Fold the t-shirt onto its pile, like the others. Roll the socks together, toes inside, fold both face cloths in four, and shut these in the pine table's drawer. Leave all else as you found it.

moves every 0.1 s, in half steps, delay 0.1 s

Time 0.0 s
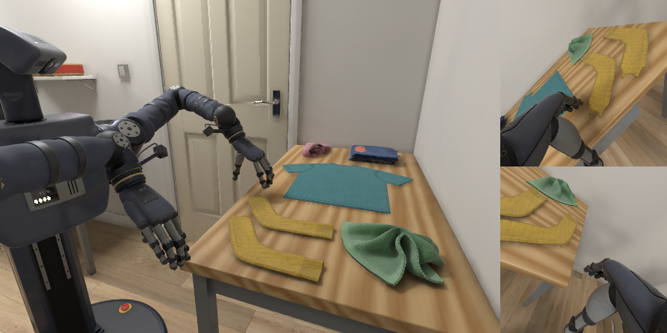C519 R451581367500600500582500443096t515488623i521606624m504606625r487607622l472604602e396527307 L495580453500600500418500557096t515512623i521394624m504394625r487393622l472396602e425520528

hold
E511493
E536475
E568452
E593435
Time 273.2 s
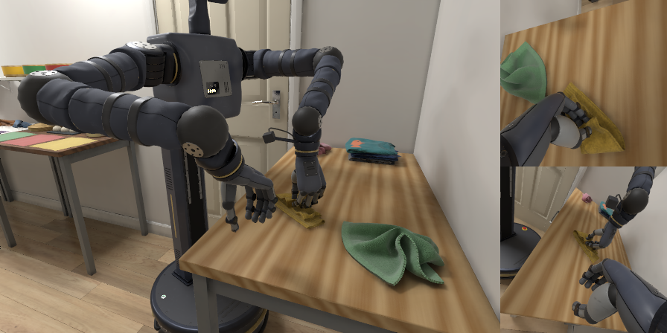C519 R492566367499600500560500580034t515522624i521571625m504572625r487572622l472574609e408507373 L527583422487586550478448583005t515463624i521442625m504443625r487443622l472442609e559492483

Re500498500 L498500499484500495500i500497500r500497500l500496500e514502518
L501498498482500494500t500503500i500497500m500497500r500497500l500496500e518508523
L500498497481500496500l500497500
L501500498481500496500t500502500i500497500m500497500r500497500l500496500
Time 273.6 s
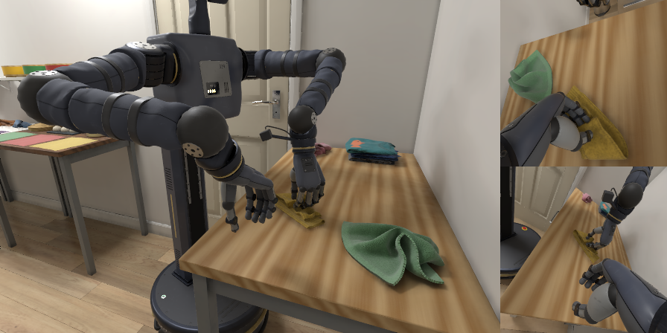C519 R492566367499600500560500580034t515522624i521571625m504572625r487572622l472574609e408507373 L527583421490592538476460589015t515468625i521439626m504439625r487438622l472437609e563492487

Re502500501 L500500500481500496500e515508521
L500500500482500494500t500503500i500497500m500497500r500497500l500497500e515526523
L501500498482500494500i500498500m500497500r500497500l500498500
L502500497481500496500t500503500i500497500m500497500l500498500
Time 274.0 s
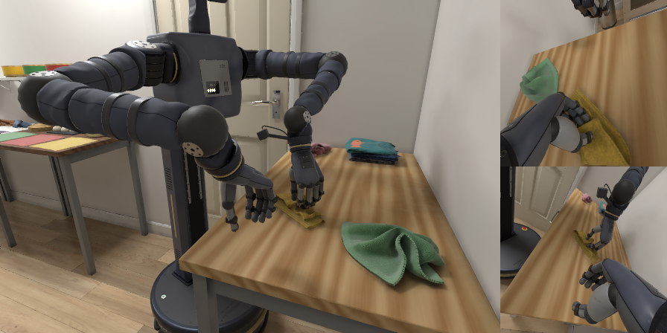C519 R492566367499600500560500580034t515522624i521571625m504572625r487572622l472574609e408507373 L527583420494597525475474593020t515471625i521436626m504436625r487435622l472433609e566495491

L501500498482500497500t500503500i500497500m500497500r500497500l500497500
L500502500484500495500i500497500
L501502498482500494500t501503500i500497500m500497500r500497500l500497500
L501500498484500495500t501503500i500497500r500497500l500497500
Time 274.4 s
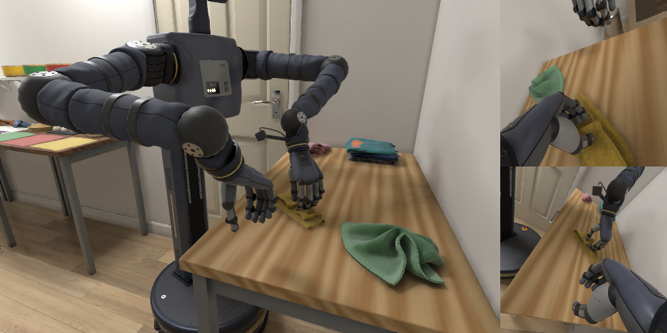C519 R492566367499600500560500580034t515522624i521571625m504572625r487572622l472574609e408507373 L528583419497599511474488596026t514474625i521432626m504433625r487432622l472430609e568498495

L500492500485500496500t500503500i500497500m500497500r500497500l500497500
L500484503485500496500t500503500m500497500r500497500l500497500e508502516
L496482505485500496500i500498500m500497500l500497500e510498517
L497482508488500496500t500503500i500497500m500497500r500497500
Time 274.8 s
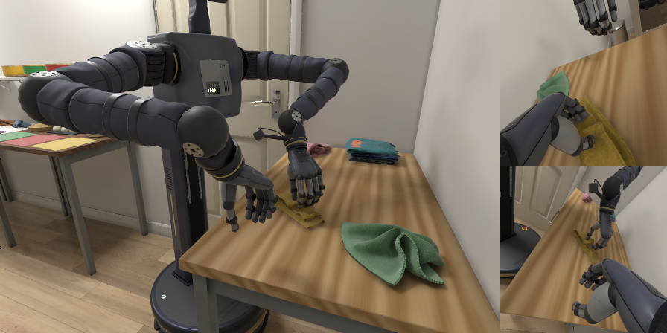C519 R492566367499600500560500580034t515522624i521571625m504572625r487572622l472574609e408507373 L528581419500600499474501597033t515477625i521429626m504429625r487428622l472427609e570500499

L498484513488500496500l501498500
L497484520487500498500t500503500i500497500m500498500r500497500l501497500
L497486525487500498500m500498500
L497486525486500495500t500503500i500497500m500497500r500497500l500497500
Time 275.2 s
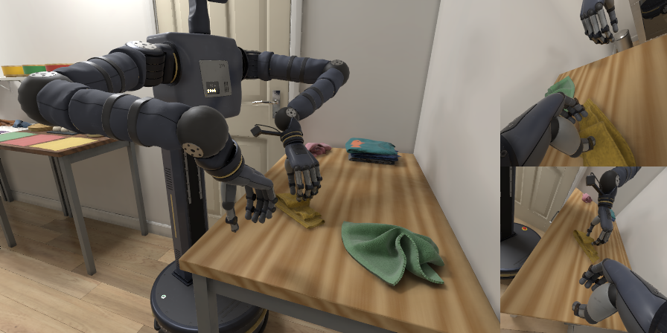C519 R492566367499600500560500580034t515522624i521571625m504572625r487572622l472574609e408507373 L527577422503599490474511596039t515480625i521426626m504426625r487425622l473423609e572501504

L495486524488500496500i500498500
L496486522490500497500
L498492513491500498500
L499498504
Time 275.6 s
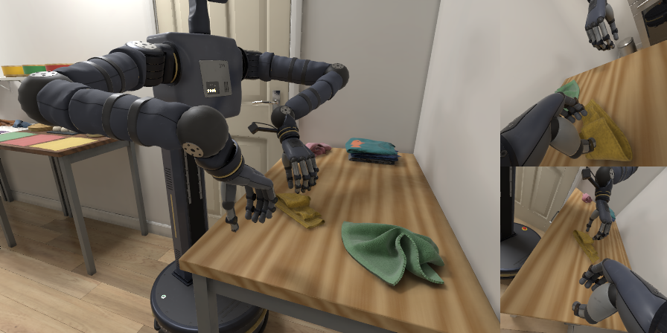C519 R492566367499600500560500580034t515522624i521571625m504572625r487572622l472574609e408507373 L527574426506598481475520595044t515482625i521424626m504424625r487423622l473421609e574504510

hold
hold
L496506509497512500500t500496500i500502500m500501500r501502500l500502500
L493512520493524500500t501490498i500505499m500503499r501505500l500504500e511498533
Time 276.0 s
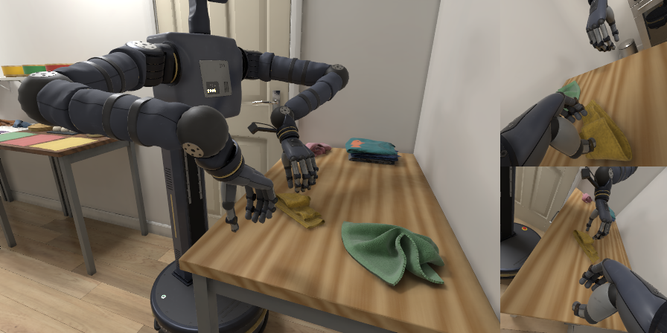C519 R492566367499600500560500580034t515522624i521571625m504572625r487572622l472574609e408507373 L526574426505598479476522595044t515482625i521424626m504424625r487423622l473421609e574504511

L494514525491528498500t500496500i500502500m500501500l500504500
L495514524491530498500t501489498i500506499m500504499r500505500l500505500
L493516522493530500500t500500501i500502500m500503500l500503500
L493514520493528500500i500503500m500505500
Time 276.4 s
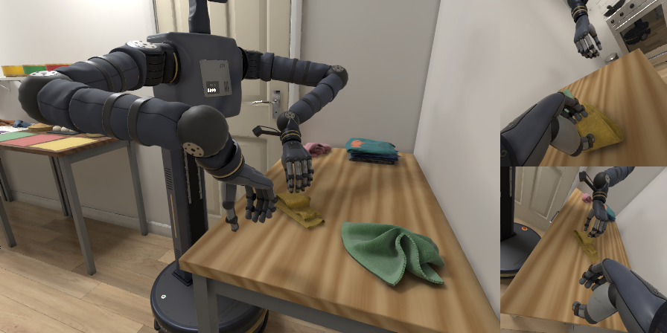C519 R492566367499600500560500580034t515522624i521571625m504572625r487572622l472574609e408507373 L525577431501596472497528596031t515473624i521429625m504427625r488429622l472427609e576505519

L495514514494518501500t500497500i500502500m500501500l500501500
L498518509499508502500t500490498i500505500m500502500r500501500l500501500
L500518503500504500500t500501500i500501500
L502518501500504500500
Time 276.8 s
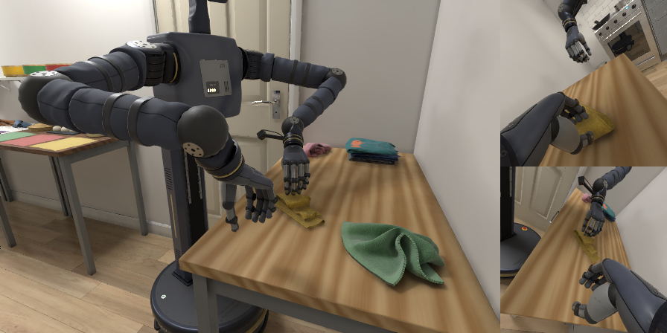C519 R492566367499600500560500580034t515522624i521571625m504572625r487572622l472574609e408507373 L524581434497595470508530595023t515468623i521433625m504430625r488430622l472428609e577507525

L500518503500504500500
L500516503500504500500
L500508503
hold
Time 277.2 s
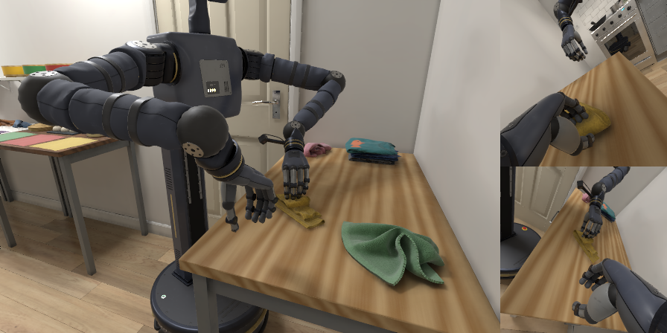C519 R492566367499600500560500580034t515522624i521571625m504572625r487572622l472574609e408507373 L524584434496595470511530595029t515475624i521431625m504430625r488431622l472428609e577510526

L500500500
Lm500501500
hold
Lm501501501
L500502500
L498504499
L498506499m500501500
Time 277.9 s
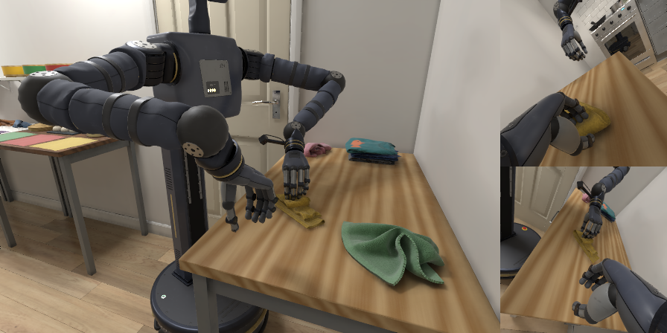C519 R492566367499600500560500580034t515522624i521571625m504572625r487572622l472574609e408507373 L524585434496595470511530595029t515475624i521431625m505431626r488431622l472428609e577510526

L500506500
L501506498
L501506498
hold
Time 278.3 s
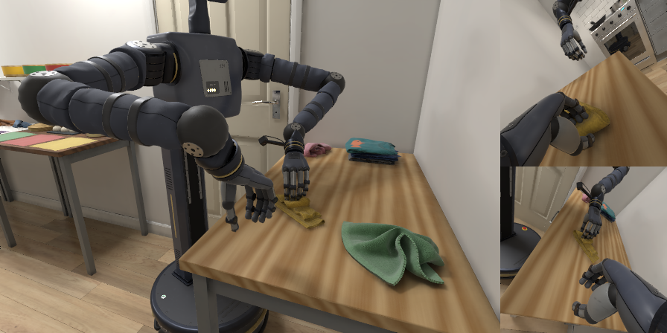C519 R492566367499600500560500580034t515522624i521571625m504572625r487572622l472574609e408507373 L524585434496595470511530595029t515475624i521431625m504431626r488431622l472428609e576511526

hold
Lm499500499
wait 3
Lt500497499i500501500r500505500l500505500
L500504497t501489498i500505499m501502500
L501504496t502479494i500510498m501505499
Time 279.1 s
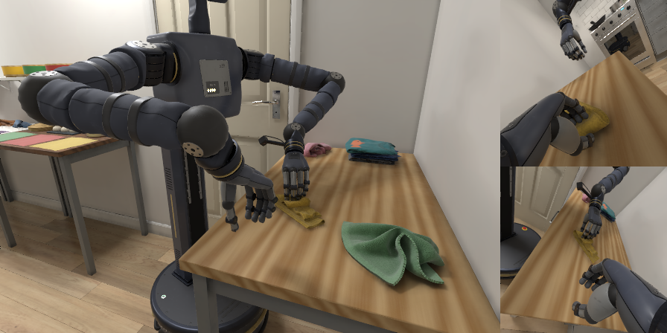C519 R492566367499600500560500580034t515522624i521571625m504572625r487572622l472574609e408507373 L524585434496595470511530595027t515474624i521432625m503431625r488433622l472431609e576511526

L501502496t503471489i499515496m501508498l500502500
L500502497t503475489i499514495m500509497r500503500l500503500
L500502497t502482492i499512496m500508498r500503500l500503500
L500502497i500513495m500508498r500503500l500503500
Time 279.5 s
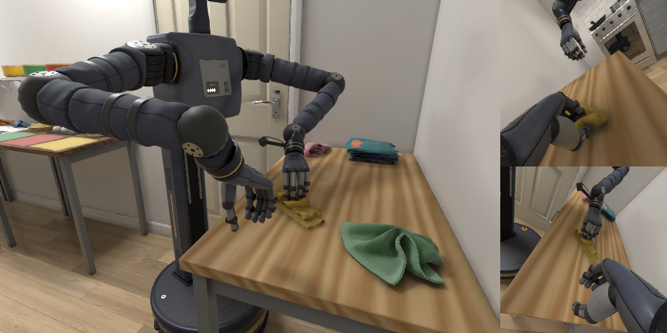C519 R492566367499600500560500580034t515522624i521571625m504572625r487572622l472574609e408507373 L524586433496595470511530595005t516457620i520438624m504435624r488437622l472435609e576511525

L500504497t502482492i500514496r500503500l500502500
L501504496i500515495m500508498l500503500
L501502496t502481491r500502500
L498502496i499516495m500509498r500502500l500502500
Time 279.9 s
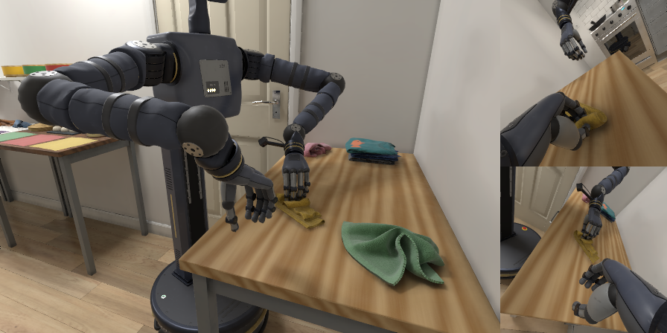C519 R492566367499600500560500580034t515522624i521571625m504572625r487572622l472574609e408507373 L524586432496595470511531595004t516457620i521438624m504437624r488440622l472438609e576511524

L498504496t502480490r500502500l500502500
L501504496i499517494r500502500
L501502496t502479490i500517494m501508497r500502500
Ll501501500
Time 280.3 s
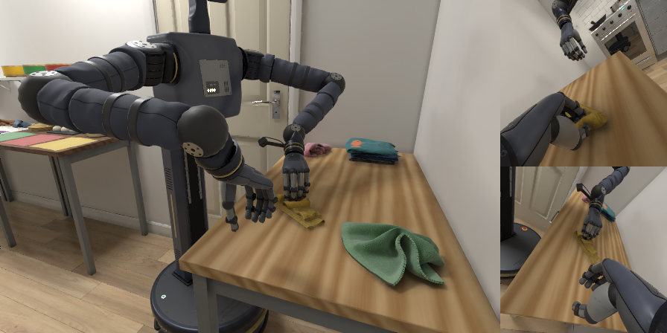C519 R492566367499600500560500580034t515522624i521571625m504572625r487572622l472574609e408507373 L524586431497595470511531595004t516457621i520438625m503439624r488442622l472440609e576511524

L501504496m501508497
Lt502478489i499518493m501509497r500501500l500501500
Ll500501500
hold
Lr500501500
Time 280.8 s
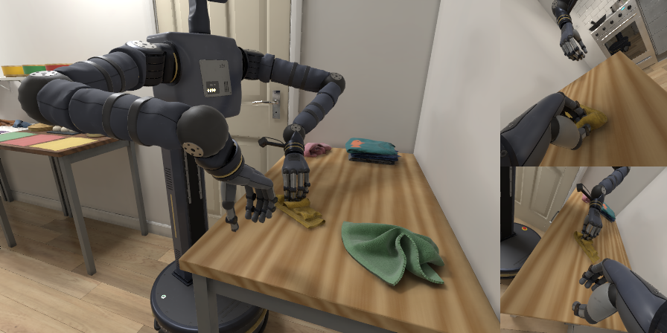C519 R492566367499600500560500580034t515522624i521571625m504572625r487572622l472574609e408507373 L524586431497595470511531595003t517457621i520438625m504439624r488443622l472442609e576511523

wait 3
Lt502477489
hold
Lm500509497
Li500519493r500501500l500501500
hold
hold
L501506498r500501500
L500498497504500501500
L499492494513498500500
L500490490521496498500t502476488m501510496
